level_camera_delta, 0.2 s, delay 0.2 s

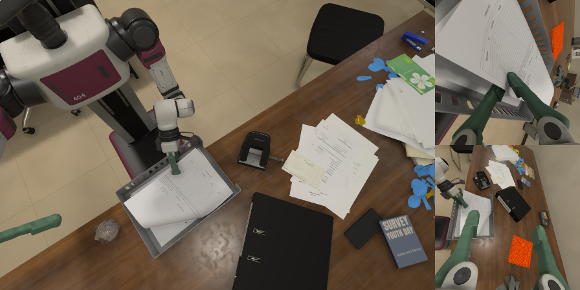R -260 383 -41, 78 61 17, 36 -21 -91, 100. L -152 753 190, 7 72 -69, 7 -69 -72, 1. Camera 828, -1 94 35, 100 1 0

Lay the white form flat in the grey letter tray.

R500500500 L499515513504500500499
